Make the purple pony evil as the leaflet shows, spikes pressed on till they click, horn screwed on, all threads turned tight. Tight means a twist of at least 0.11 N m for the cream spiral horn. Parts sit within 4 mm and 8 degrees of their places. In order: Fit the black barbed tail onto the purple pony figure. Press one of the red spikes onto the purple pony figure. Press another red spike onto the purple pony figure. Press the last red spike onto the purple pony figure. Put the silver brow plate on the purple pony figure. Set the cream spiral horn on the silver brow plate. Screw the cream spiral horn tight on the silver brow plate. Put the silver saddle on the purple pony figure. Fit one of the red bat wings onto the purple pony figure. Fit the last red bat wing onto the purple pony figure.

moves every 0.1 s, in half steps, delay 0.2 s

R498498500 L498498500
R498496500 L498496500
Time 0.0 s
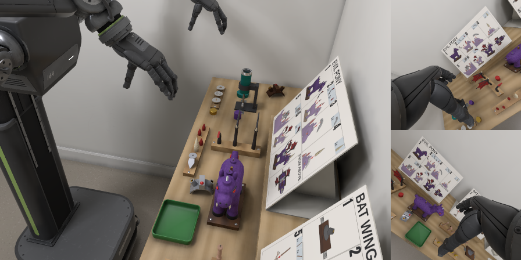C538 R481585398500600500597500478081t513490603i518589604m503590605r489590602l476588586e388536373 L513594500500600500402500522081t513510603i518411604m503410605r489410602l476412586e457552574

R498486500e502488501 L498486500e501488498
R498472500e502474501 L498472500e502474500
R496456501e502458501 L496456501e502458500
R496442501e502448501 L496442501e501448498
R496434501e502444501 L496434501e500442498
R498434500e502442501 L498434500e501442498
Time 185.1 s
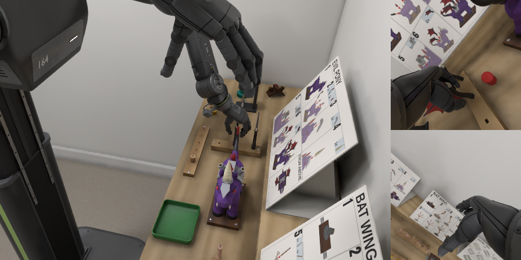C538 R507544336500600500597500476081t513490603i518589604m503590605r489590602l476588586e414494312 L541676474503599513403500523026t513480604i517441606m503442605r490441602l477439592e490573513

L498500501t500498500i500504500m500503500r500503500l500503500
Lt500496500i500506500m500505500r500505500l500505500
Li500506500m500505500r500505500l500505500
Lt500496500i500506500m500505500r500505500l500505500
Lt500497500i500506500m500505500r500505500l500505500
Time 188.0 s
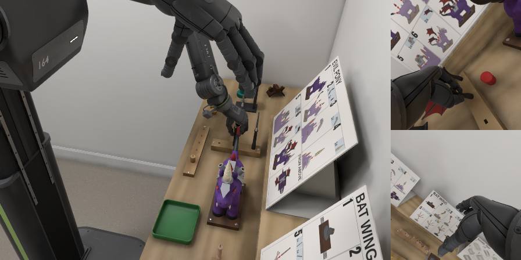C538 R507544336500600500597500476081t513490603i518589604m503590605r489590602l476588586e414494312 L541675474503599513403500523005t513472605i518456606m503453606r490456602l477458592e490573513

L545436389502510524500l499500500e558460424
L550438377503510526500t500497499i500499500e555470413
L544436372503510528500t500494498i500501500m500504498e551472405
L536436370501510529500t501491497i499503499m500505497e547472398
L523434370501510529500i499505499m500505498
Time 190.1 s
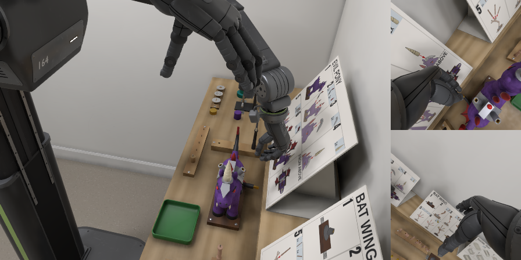C538 R507543335500600500597500476081t513490603i518589604m503590605r489590602l476588586e414494312 L547641409458588521420453538002t513468605i517453605m504454605r490453602l477451592e508560466

Lt499517502i502480503m499486503r501508494l501503498
Lt500531501i502468501m500474503r502516478l506514488
Lt500536498i501470499m502466500r502514462l507518473
Lt501528496i501478497m502469497r501504464l503512464
Li501487497r500499478
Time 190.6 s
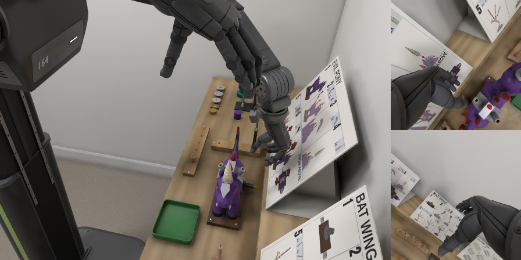C538 R507543335500600500597500476081t513490603i518589604m503590605r489590602l476588586e414494312 L548641409458588521420453538044t512489607i519429608m503435608r491466588l482460585e508560466

Lt500506498m501491498r500499493l499498488
Lr500500498l500499497
Lt500501500r500500498l500500498
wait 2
Lr500499499l500500499
hold
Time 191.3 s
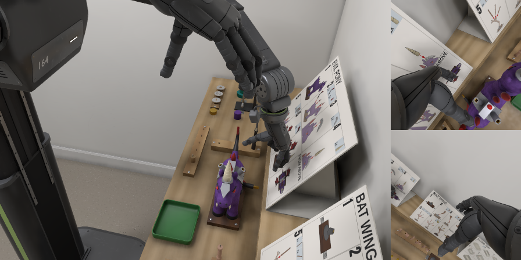C538 R507543335500600500597500476081t513490603i518589604m503590605r489590602l476588586e414494312 L548641409458588521420453538081t513511603i520411604m505410605r492467557l482468552e508560466

Ll500499499
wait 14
L488498507499498498500t500497501i500503501m500503500
L473496516497496497500
L446492531494492491500t500497501m500503500
L421488544489486489500
L397486557486482485500
L381488567483478484500e487464613
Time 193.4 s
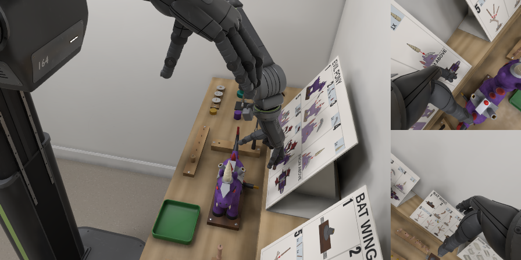C538 R507544335500600500597500476081t513490603i518589604m503590605r489590602l476588586e414494312 L545641411459589519419455537081t513508604i520414605m505413605r492466556l482467550e508558470

L377502573483476484500e477488614
L378522578481474482500e468514610
L395550580481474482500
L412574580480474480500
L434596578480474480500
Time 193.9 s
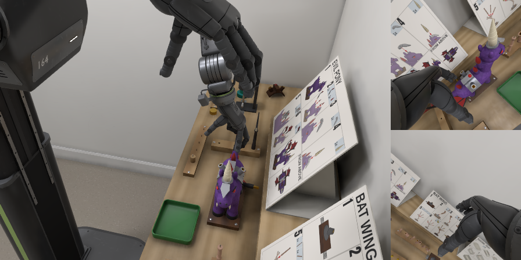C538 R507543335500600500597500476081t513490603i518589604m503590605r489590602l476588586e414494312 L522641424470595503408471527081t513507604i520414605m505414605r492466556l482467550e505553493

L452608575480476480500
L467614569483476482500e447586548
L478614564485478483500e451580532
L496608553488480485500e459572515
L516600543488484487500e468566503
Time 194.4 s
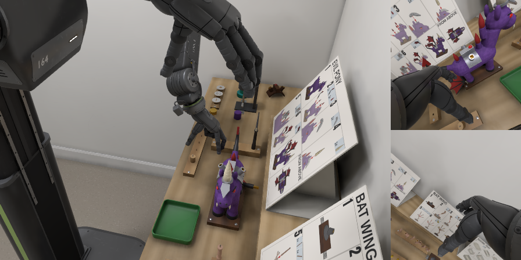C538 R507543336500600500597500476081t513490603i518589604m503590605r489590602l476588586e414494312 L512660438484598487402486514081t513507604i520414605m505414605r492466556l482467550e495568508

L536584527491488488500e480552489
L550568516494490491500
L559550505496494493500
L562538498
L562528492499498496500
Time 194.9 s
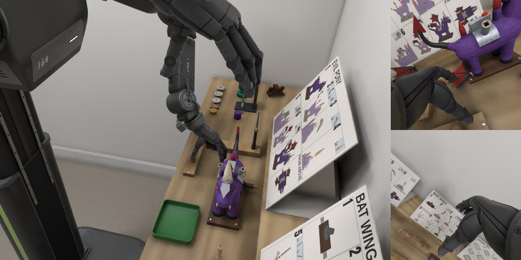C538 R507543336500600500597500476081t513490603i518589604m503590605r489590602l476588586e414494312 L517678445493597479400494505081t513507604i520414605m505414605r492466556l482467550e489580509

L561520488499498498500
L560516486e518508458
L558514486e519506456
L553512488e516504458
L541510491e512506466
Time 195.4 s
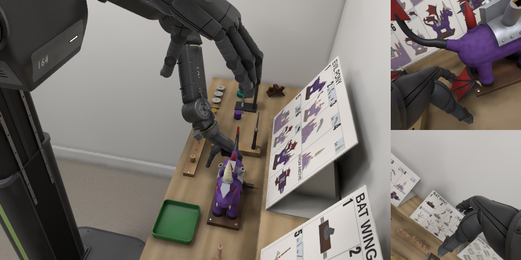C538 R507543336500600500597500476081t513490603i518589604m503590605r489590602l476588586e414494312 L529684443494597478400495504081t513507604i520414605m505414605r492466556l482467550e491584502

L528504495e508504477
hold
hold
hold
hold
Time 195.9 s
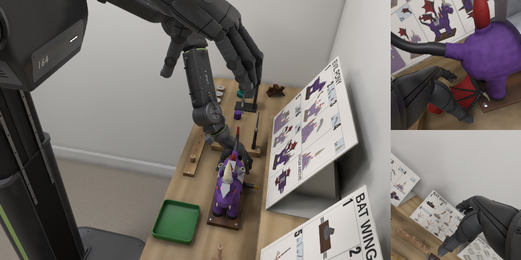C538 R507544335500600500597500476081t513490603i518589604m503590605r489590602l476588586e414494312 L536686441494597478400495504081t513507604i520414605m505414605r492466556l482467550e493585496

L498506499499498496500
L497512497498496494500
L497518495
L497520495
L499518496
L499516496
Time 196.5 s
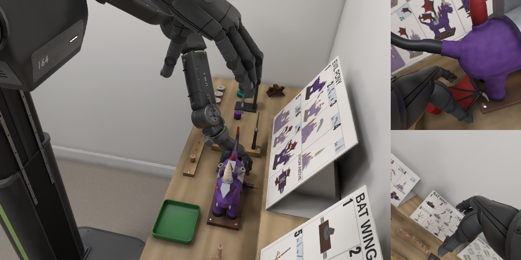C538 R507543335500600500597500476081t513490603i518589604m503590605r489590602l476588586e414494312 L536687441497597477400497502081t513507604i520414605m505414605r492466556l482467550e492587495

L499510498
hold
hold
L498500501t500496500i500502500m500503500
Lt500490500i500508500m500509500
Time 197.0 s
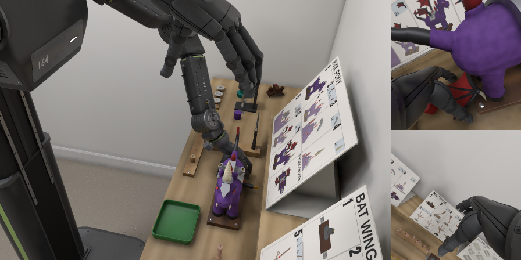C538 R507543335500600500597500476081t513490603i518589604m503590605r489590602l476588586e414494312 L536690440497597477400498502081t513507604i520414605m505414605r492466556l482467550e491590493

Lt500487500i500511500m500513500
Lt500490500i500511500m500511500
Lt500499500i500504500m500501500
Lt500497500i500499500m500501500
Lt500492500i500501500m500501500r500500499l500500499
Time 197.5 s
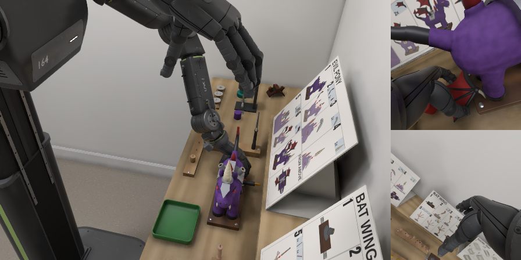C538 R507543335500600500597500476081t513490603i518589604m503590605r489590602l476588586e414494312 L536690440497597477400498502059t513497604i520425606m505424605r492466556l482467550e491590493

Lt500487500i499504500m500505500r500500497l501500498
Lt500486500i499506500m500507500
Ll501500498
Lt501489499i500509500m500506499r500500498l501500498
Lt501491499i500506500m500504499r500500498
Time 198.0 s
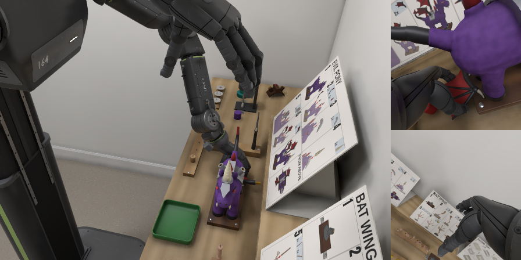C538 R507543335500600500597500476081t513490603i518589604m503590605r489590602l476588586e414494312 L536690440497597477400498502052t512491605i520426605m505428605r492466553l482467549e491590493

Lt501493499i500505500m500502500r500500498l500500498
Lt501494499i500503500m499500500r500500498l500500498
Lt500495500i500502500m500499501
Lt500497500i500502500r500499499l500499499
Li500502500r500499500l500499500
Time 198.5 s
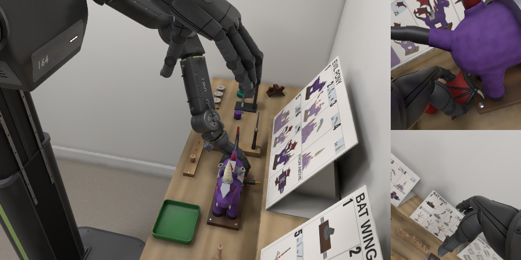C538 R507543335500600500597500476081t513490603i518589604m503590605r489590602l476588586e414494312 L536690440497597477400498502051t513492604i520427605m505429605r492466551l482467546e491590493

Lt500498500i500501500r500499501l500499501
Lm499500500r500500502l500500502
Lr500500503
Lt501498500i500502500l500501502
L498498501t501497500i500503500
L498494501t501496500m500501499
L496490501t500496500r500500499l500500499
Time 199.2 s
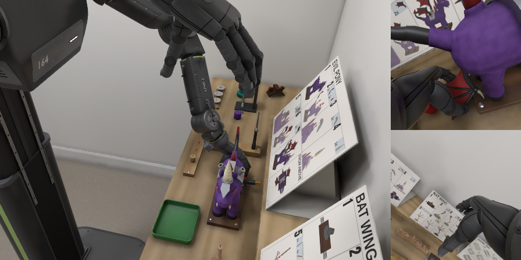C538 R507543335500600500597500476081t513490603i518589604m503590605r489590602l476588586e414494312 L536690440497597477400498502053t513493604i520426605m505427606r492466553l482467547e491590493

L494486502i500502500
L492486502t500497500
L490486503t500498500i500501500l501500500
L490490503m501499500r500500501
Ll500500501
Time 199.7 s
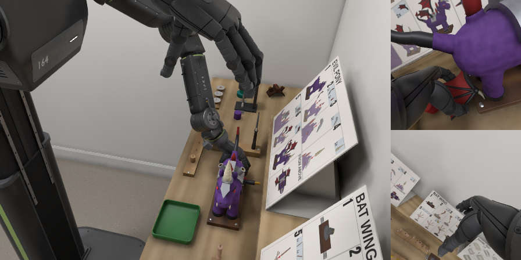C538 R507543335500600500597500476081t513490603i518589604m503590605r489590602l476588586e414494312 L536689440497597477400498502052t513492604i520427605m505428605r492466552l482467547e491589495

hold
Ll500500501
Lr500500501
hold
Lt500497500i500503500m500501500
Lt501492499i499505500m499503500r499500499
Lt501487499i499507500m499505500r499500498l500500498
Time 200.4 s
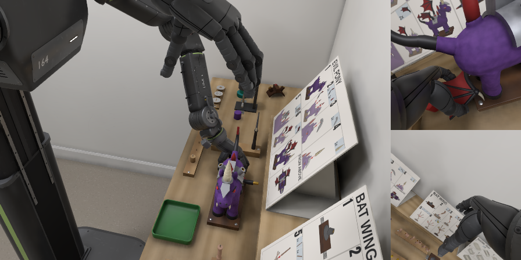C538 R507543335500600500597500476081t513490603i518589604m503590605r489590602l476588586e414494312 L535688440497597477400498502053t513492604i520426605m506427605r492466554l482467548e491588496

hold
Lt501487499i500509500m500505500r500500498
Li500510500m500505500r500500498l501499498
Lr500500498
Li499508500r500500498l501499498
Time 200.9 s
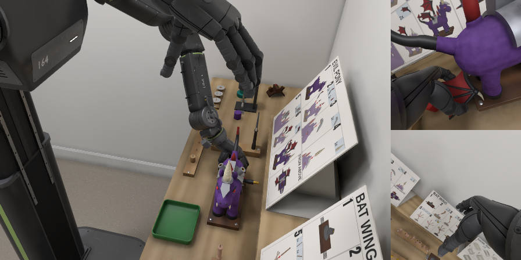C538 R507543335500600500597500476081t513490603i518589604m503590605r489590602l476588586e414494312 L535688440497597477400498502048t513490604i520428605m505430605r491466552l482467547e491588496

hold
L498496501t501486499m500502500r500499498l500500498
L496492501
L495486503
L491484505
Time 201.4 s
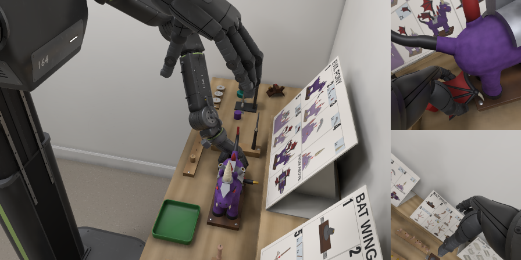C538 R507543335500600500597500476081t513490603i518589604m503590605r489590602l476588586e414494312 L535688440497597477400498502047t513491604i520429605m505432605r492466549l482466544e491588496

L485482506r500499499l500499500
L480484510e500488516
L478486512e500488516
L480488512
hold
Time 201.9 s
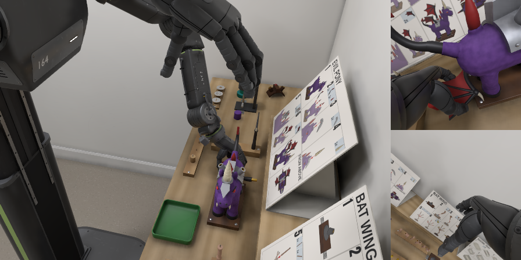C538 R507543335500600500597500476081t513490603i518589604m503590605r489590602l476588586e414494312 L533685441498597477400498502047t513490605i520429605m505432605r492464548l482465543e491586498

L493494504
hold
L496498501
hold
hold
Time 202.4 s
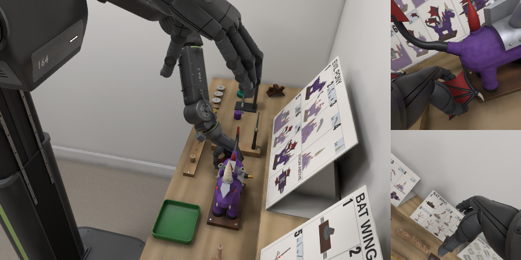C538 R507543335500600500597500476081t513490603i518589604m503590605r489590602l476588586e414494312 L531684442497597477400498502047t513490605i520429605m505432605r492464547l482465543e491585501

hold
L494496510
L489494520499502498500
L481492528499508498500
L476490533500514500500
L470486535500526500500
L468484535500536500500
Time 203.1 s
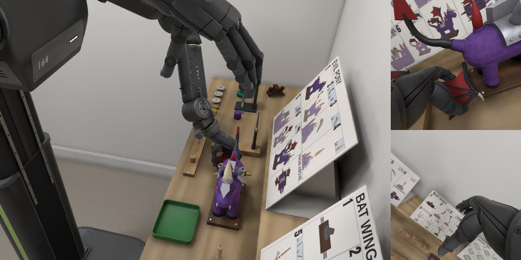C538 R507544335500600500597500476081t513490603i518589604m503590605r489590602l476588586e414494312 L529683445498597477400499504047t513490605i520429605m505432605r492464547l482465543e490584503

L464482535500544500500
L462482535500548500500
L460482536500550500500e486468541
L461482533500550500500
L473486524500550500500
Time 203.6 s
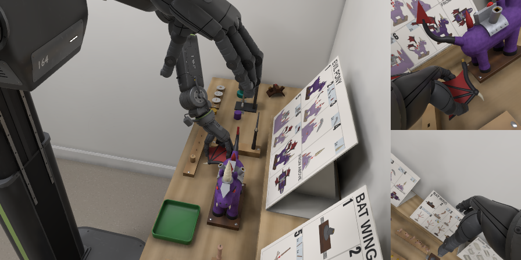C538 R507543336500600500597500476081t513490603i518589604m503590605r489590602l476588586e414494312 L523680452492597479404499529047t513490605i520429605m505432605r492464547l482465543e487580512

L487492512500550500500
L498498501500550500500
L504502493501550502500
L506502490501550502500
L508502490500550500500
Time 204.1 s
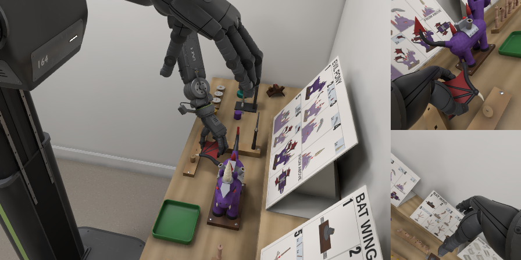C538 R507543336500600500597500476081t513490603i518589604m503590605r489590602l476588586e414493312 L519678455486598483420499560047t513490605i520429605m505432605r492464547l482465543e485576517

L508502490500550500500
L508504490500550500500
L510502489500548500500
L510502489500548500500t500487498i500507500m500503499
L511502487500548500500
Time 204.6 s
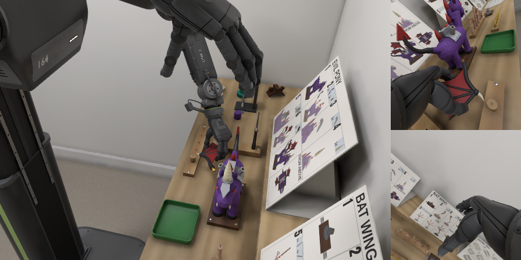C538 R507543336500600500597500476081t513490603i518589604m503590605r489590602l476588586e414493312 L520679454481597488442498581047t513490605i520429605m505432605r492464547l482465543e487578513

L509504487500550500500
L507504488500546500500
L506504490500538500500
L502508493500528500500
L501516496
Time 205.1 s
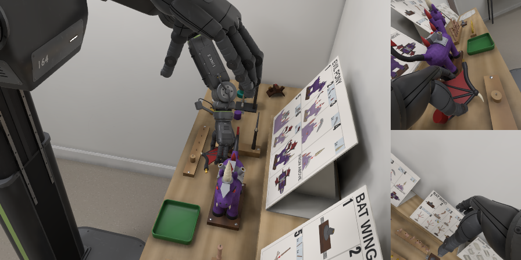C538 R507543336500600500597500476081t513490603i518589604m503590605r489590602l476588586e414493312 L522680451478597496474498597047t512490604i520429605m505432604r492464547l482465543e490581507

L499522498500508500500
L498524499
L500522500
L498522501t502486499
L498522501
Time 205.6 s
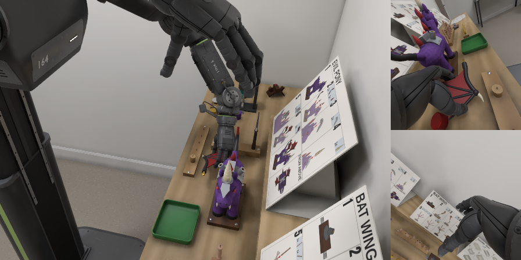C538 R507543336500600500597500476081t513490603i518589604m503590605r489590602l476588586e414493312 L523684451477597498484498599047t512490604i520429605m505432604r492464547l482465543e491585501

L498522501
L498522501
L498520501
L498518501
L498514501
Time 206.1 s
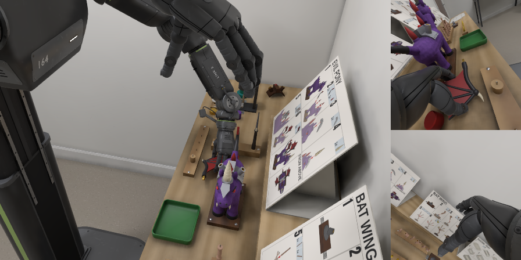C538 R507543336500600500597500476081t513490603i518589604m503590605r489590602l476588586e414493312 L523688451477597498484498599047t512490604i520429605m505432604r492464547l482465543e490589498

hold
hold
hold
hold
Lt501493499i500504500m500501500
Lt500501500i500501500m500501500
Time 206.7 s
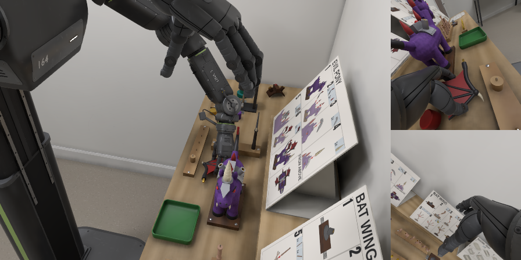C538 R507543336500600500597500476081t513490603i518589604m503590605r489590602l476588586e414493312 L523691451477597498484498599047t512490604i520429605m505432604r492464547l482465543e489592495

Li500499500m500499500
Lt500501500i500498500m500498500
Lt500501500i500497500m500497500
hold
Lt500505500i500495500m500495500r500501501l500500501
Lt500504500i500497500m500495501r500501504l500501503
Lr500501503l500501502
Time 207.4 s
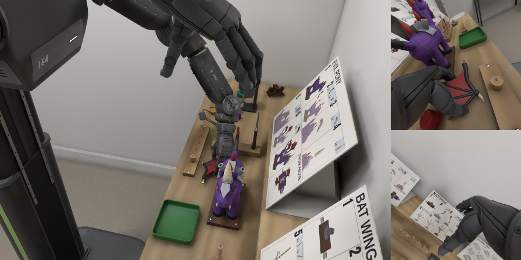C538 R507543336500600500597500476081t513490603i518589604m503590605r489590602l476588586e414493312 L523691451477597498484498599053t512494604i520426605m505430604r492464547l482465543e489591495

Li500501500m500497501l500501504
Lt501503500i500499500m500494501r500502503
Lm500493500
Lm500493500r500501503
Lt500501500l500500501
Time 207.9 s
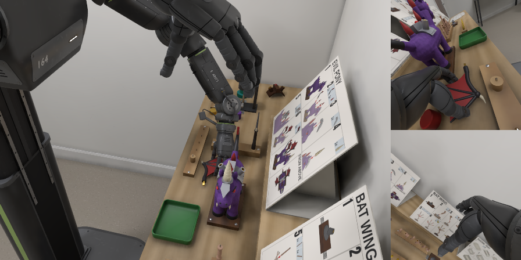C538 R507543336500600500597500476081t513490603i518589604m503590605r489590602l476588586e414493312 L523691451477597498484498599061t512498604i520423605m506425605r492466551l482466547e489591495

Lt500505500i500495500m499492500
Lm499492500r500500501
Lr500499501l501501501
Lr500499501
hold
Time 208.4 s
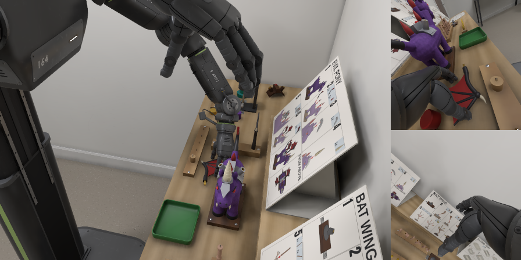C538 R507543336500600500597500476081t513490603i518589604m503590605r489590602l476588586e414493312 L523691451477597498484498599074t513504604i520418605m505415605r492467554l481466549e489591495

Lm500499500
Lm500500501
Lm500501500
Lm500502500
Lm500502500
L498500501m500503500
Lm500503501
R495498495500502500500 L498494501m500504501
R490500484501504498500 L498484501
R479500462501512498500 L499468502500502500500m500504500
R465502433503520495500 L497448503499502498500m500501500
R450506406504528493500 L490428515500506494500m500499499
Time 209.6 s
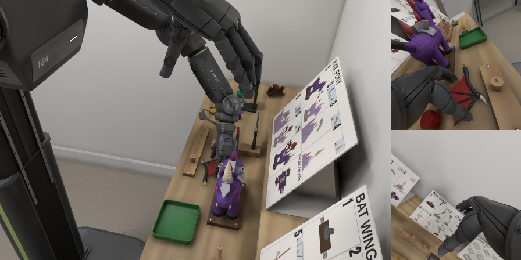C538 R507543335500600500597500476081t513490603i518589604m503590605r489590602l476588586e413494312 L523690451477597498484498599075t513505604i520417605m505417606r492466555l482467550e489591496

R438514386508534492500 L480410534501510487500
R430528380512536493500 L470398551499516480500m500499500
R425544382517538493500 L466392565498520476500
R426568396521538494500 L461390571497524474500
R432592415526534495500e434636454 L462390574497524472500
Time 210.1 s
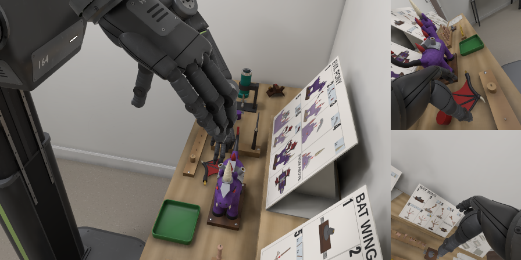C538 R499545317505600505591497459081t513490603i518589604m503590605r489590602l476588586e401503304 L521677455483599499489499599075t513505604i520417605m505417605r492466555l482467550e490578509

R449614448528526497500 L460390575497526472500
R470630487531516498500 L463390576497524472500
R493630529529506500500 L464394574499524473500
R513622563527498501500 L467402569500522475500
R528606588521488503500 L470418560499520480500
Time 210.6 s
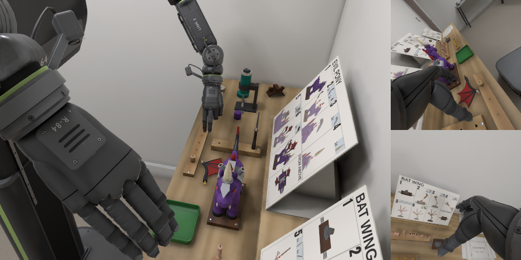C538 R487563302512597521580503441081t513490603i518589604m503590605r489590602l476588586e388526296 L515655469503600499504501600075t513505604i520417605m505417605r492466555l482467550e479561530

R539588606517482502500 L478440543498514486500
R544572617511476501500 L487460528499510490500
R546558624504472501500e603676499
R545546631496468501500e613636511 L496490507
R544534639489464499500e619588518
